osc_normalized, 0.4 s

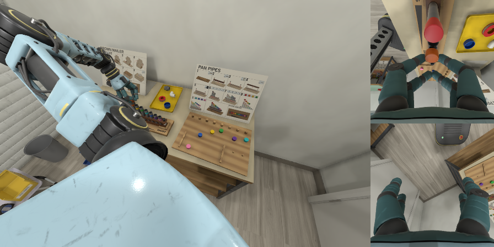R 364 -261 407, 0 0 -100, 0 100 0, 112, tips 19 -66 131, 19 66 131, -19 66 131, -19 -66 131. L 190 639 205, 24 -36 -90, 84 55 0, 19, tips 19 17 131, 19 -19 131, -19 -7 127, -19 6 127. Base. Head 52 53. Camera 97 61 659, 37 48 -80, 79 -61 0

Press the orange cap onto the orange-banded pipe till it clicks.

[0.002, 0.000, -0.001, 0.000, 0.000, 0.000, -1.00, 0.000, 0.000, 0.000, 0.000, 0.000, 0.000, 0.000, 0.000, 0.000, 0.000, 0.000, 0.000, -0.009, 0.020, -0.003, 0.000, 0.000, 0.000, 0.93, 0.000, 0.000, 0.000, 0.000, 0.000, 0.000, 0.000, 0.000, 0.000, 0.000, 0.000, 0.000, 0.000, 0.000, 0.000, 0.000, 0.000]
